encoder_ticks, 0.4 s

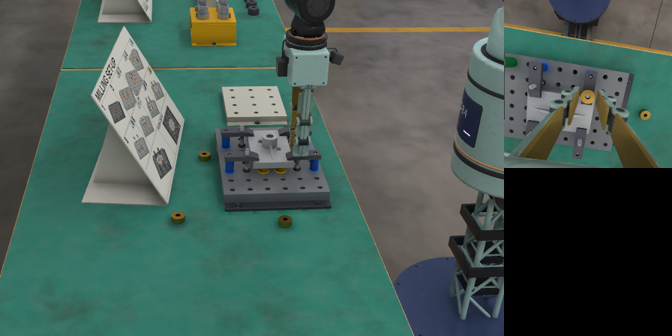R joints -16 40 127 0 12 -166, 606 161 98, 0 0 -100, -2 100 0, 38. Torso joints 221. Camera 902 1644 904, -11 -86 -50, -99 11 3
1871,2508,3497,2052,2189,157,38,221

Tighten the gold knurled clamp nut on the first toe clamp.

1871,2507,3498,2053,2188,147,0,221
